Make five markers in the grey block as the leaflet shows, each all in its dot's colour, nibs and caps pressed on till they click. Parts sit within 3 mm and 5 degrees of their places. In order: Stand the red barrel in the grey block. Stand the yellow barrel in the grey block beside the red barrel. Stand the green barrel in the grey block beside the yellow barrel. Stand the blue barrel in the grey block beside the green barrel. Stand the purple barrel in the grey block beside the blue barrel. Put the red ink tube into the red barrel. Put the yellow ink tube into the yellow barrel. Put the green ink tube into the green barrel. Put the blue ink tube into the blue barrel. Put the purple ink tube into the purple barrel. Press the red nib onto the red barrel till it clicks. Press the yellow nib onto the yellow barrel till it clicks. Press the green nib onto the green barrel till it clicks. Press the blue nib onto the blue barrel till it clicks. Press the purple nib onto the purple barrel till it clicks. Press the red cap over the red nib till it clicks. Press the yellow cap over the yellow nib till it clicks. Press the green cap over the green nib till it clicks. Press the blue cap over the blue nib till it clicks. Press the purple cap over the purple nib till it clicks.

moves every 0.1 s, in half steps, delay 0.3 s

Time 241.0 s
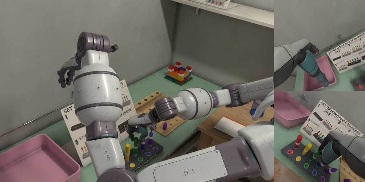C533 R511727496498600501416498554005t520541653i524575654m509556578e634688542 L453648475501600500577499436119t522514652i530370654m506370654e499657366

hold
R502504500t503516495i502485495
R502506500t501506499i501494499
Rt500499500i500501500
R500504500
Rt500499500i500501500
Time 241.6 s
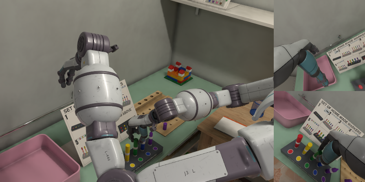C533 R511729496498600501416498554005t520541653i524576654m509556578e634689541 L453648475501600500577499436119t522514652i530370654m506370654e499657366

hold
R500500500t501498500i500502500
R500496500t501493500i499507500m500499504
R500486500t501489500i498511500m500498508
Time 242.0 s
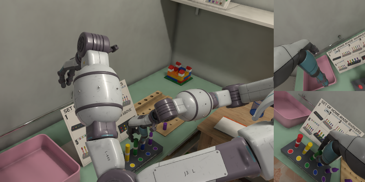C533 R511729496498600501416498554008t519539653i524578655m509556578e634689541 L453648475501600500577499436119t522514652i530370654m506370654e499657366

R500474500t501488500i498512500m500498509
R505460508m500499509e497482516
R515452521i500503500m499500507e508478525
R535466546500502500500e536480534
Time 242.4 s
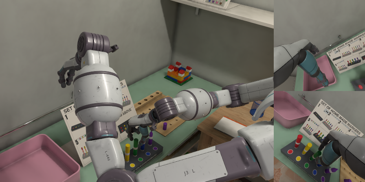C533 R511727496498600501416498554020t520530653i522587655m509554584e634689542 L453648475501600500577499436119t522514652i530370654m506370654e499657366

R554488570500504500500e565484544
R563502580498506500500e579486545
R565504582498506498500e584484539
R563508582500508498500e582482533
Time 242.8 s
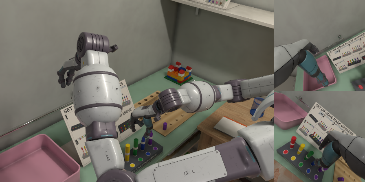C533 R516719503497600501416497555028t521525653i522592655m508554592e637685547 L452648474501600500577499436119t522514652i530370654m506370654e499657366

R561510580500510498500e580482531
R561514580500512498500e578484527
R561512582500512498500e579480525
R561512582500512500500e577476521
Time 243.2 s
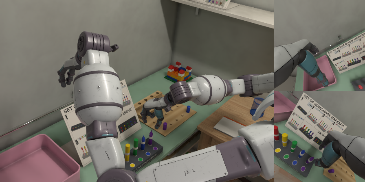C533 R530720521498600501419498559028t521525653i522592655m508554592e655681555 L453648475501600500577499436119t522514652i530370654m506370654e499656366

R563514580500514500500e575476519
R563516578500514498500e573476515
R561514580500514498500e569474512
R561514580500514498500e569470512
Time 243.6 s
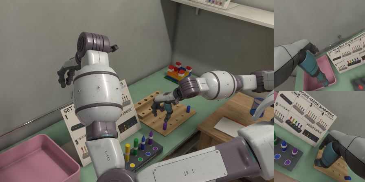C533 R544723539498600500425498566028t521525653i522592655m508554592e672677561 L453648475501600500577499436119t522514652i530370654m506370654e499657366

R563518580500512498500
R561516580500512500500
R561516580500512500500
R561518580500510498500e558464506
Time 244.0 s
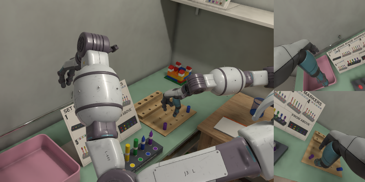C533 R558726556499600500433500574028t521525653i522592655m508554592e688671564 L453648475501600500577499436119t522514652i530370654m506370654e499657366

R561518580500510498500e556462508
R561518580500508500500e554464503
R561522578500506500500e552466501
R561520580
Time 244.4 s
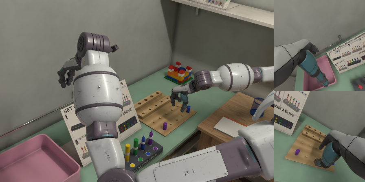C533 R571730574500600500439500579028t521525653i522592655m508554592e702664565 L453648475501600500577499436119t522514652i530370654m506370654e499657366

R561526578500502500500
R556528572
R544530559
R528532536
